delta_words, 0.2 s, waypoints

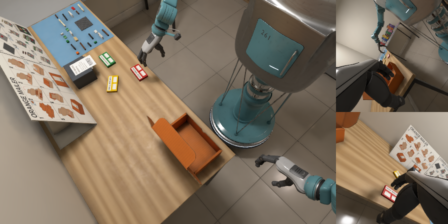R -111 779 667, 7 100 3, -89 7 -44, 81, tips 15 -1 124, 21 95 125, 4 95 125. L 294 741 132, -35 94 1, 52 20 -83, 60, tips 15 -9 124, 21 -84 126, 4 -85 125. Base. Camera 892, -5 89 45, 100 6 0

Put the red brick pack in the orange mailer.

R left 6 down 6 away 18 tipaway 3 ccw 8 tipleft 7 close 1t500500500i500500500m500500500 L right 4 near 2 tipnear 1 cw 9 tipleft 4 open 1t500500500i500500500m500500500 B500500500
